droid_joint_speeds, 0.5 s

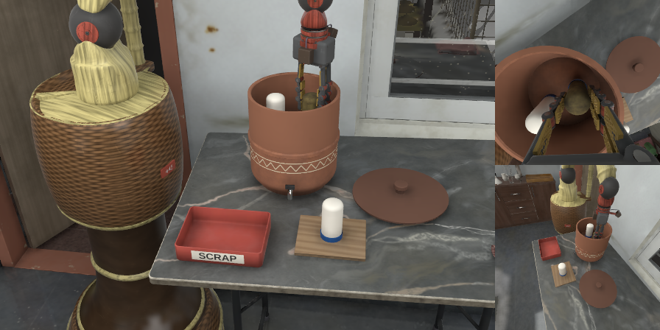R joints -23 15 26 99 0 41 119, 522 213 221, -1 0 -100, 100 -9 -1, 47. Torso joints 264. Camera 1055 -973 890, -44 71 -55, 86 50 -4

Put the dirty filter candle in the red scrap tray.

[0.00, -0.01, 0.00, 0.00, 0.01, 0.00, -1.46, 0.72, 0.000]
